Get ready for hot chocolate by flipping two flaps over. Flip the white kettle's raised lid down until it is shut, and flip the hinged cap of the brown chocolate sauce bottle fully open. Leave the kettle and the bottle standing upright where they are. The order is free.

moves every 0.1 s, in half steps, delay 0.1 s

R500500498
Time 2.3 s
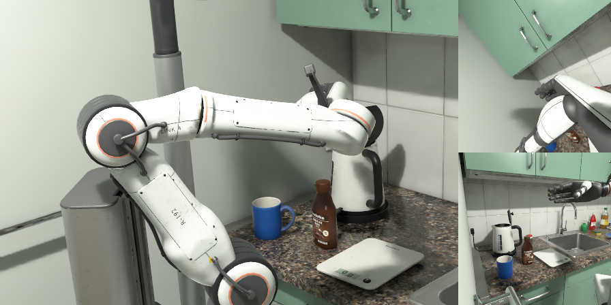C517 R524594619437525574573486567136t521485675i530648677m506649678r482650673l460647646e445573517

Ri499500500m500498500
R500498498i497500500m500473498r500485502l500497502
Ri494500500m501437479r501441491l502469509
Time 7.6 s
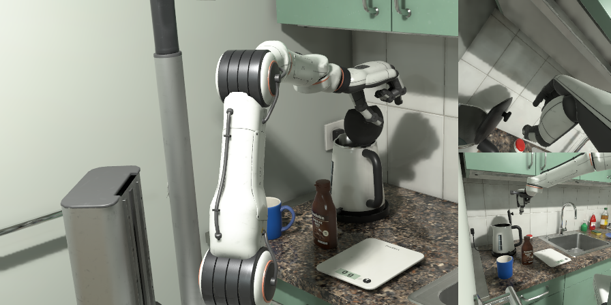C517 R589618691548583528572444542034t522528677i521605678m509562605r486557594l470556585e500565559

R483494521
R482494523
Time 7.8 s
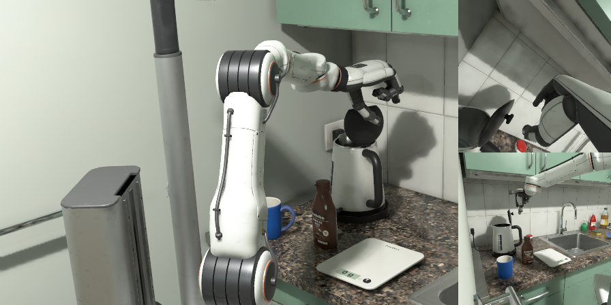C517 R588618694548583528572444542034t522528677i521605678m509562605r486557594l470556585e500566561

R486496523
R489498521
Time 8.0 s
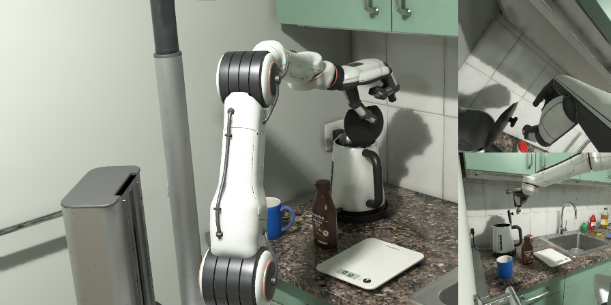C517 R586617696548583528572444542034t522528677i521605678m509562605r486557594l470556585e500566563

R491498521
R490496523
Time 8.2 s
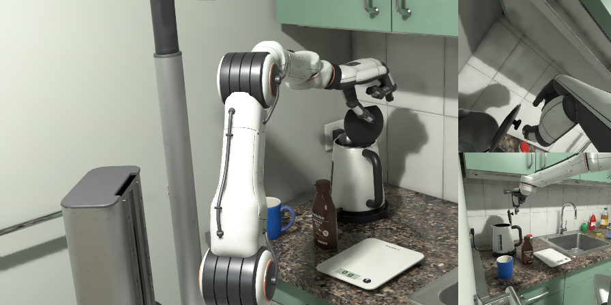C517 R585617699548583528572444542034t522528677i521605678m509562605r486557594l470556585e500567565

R490496527
R490496529
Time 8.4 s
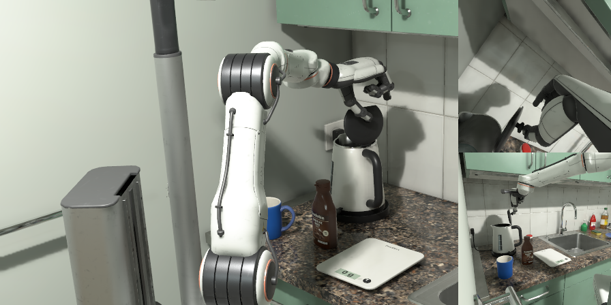C517 R584617702548583528572444542034t522528677i521605678m509562605r486557594l470556585e500568568

R488498533
R487500539
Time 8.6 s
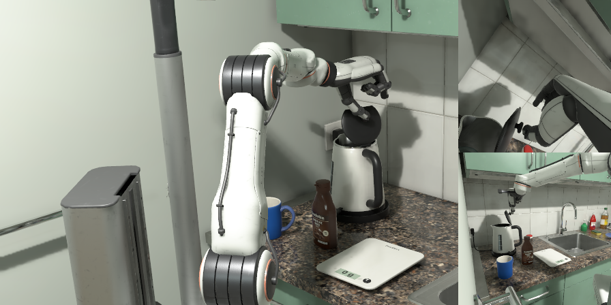C517 R583617706548583528572444542034t522528677i521605678m509562605r486557594l470556585e501570571

R485508545
R485514547
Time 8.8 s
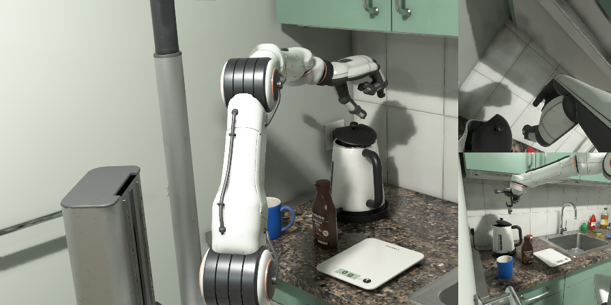C517 R581618711548583528572444542034t522528677i521605678m509562605r486557594l470556585e501572575

R485522543
R487524537
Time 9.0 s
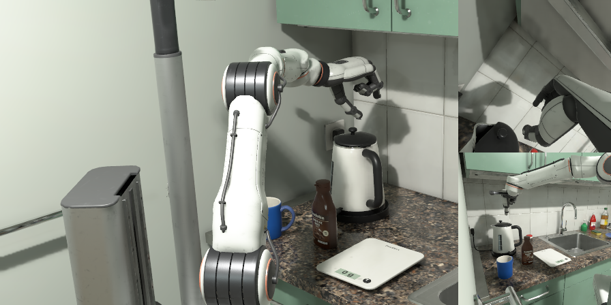C517 R580620716548583528572445542034t522528677i521605678m509562605r486557594l470556585e501575580

R488524531
R490522523
